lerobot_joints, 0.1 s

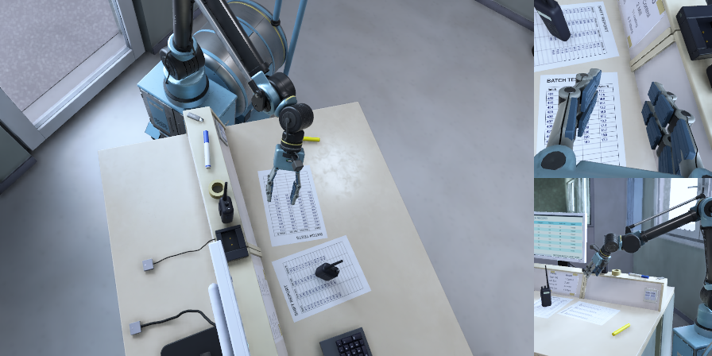R joints -73 10 114 -32 64 54, 572 639 931, 57 29 -77, 45 -89 -1, 62. Camera 1008 709 1983, -40 -12 -91, -53 84 12
{"j1.pos": -73.4, "j2.pos": 10.1, "j3.pos": 114.0, "j4.pos": -31.8, "j5.pos": 63.6, "j6.pos": 54.3, "grip.pos": 52}

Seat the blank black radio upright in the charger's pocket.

{"j1.pos": -70.3, "j2.pos": 3.5, "j3.pos": 112.7, "j4.pos": -28.8, "j5.pos": 59.7, "j6.pos": 47.5, "grip.pos": 52}
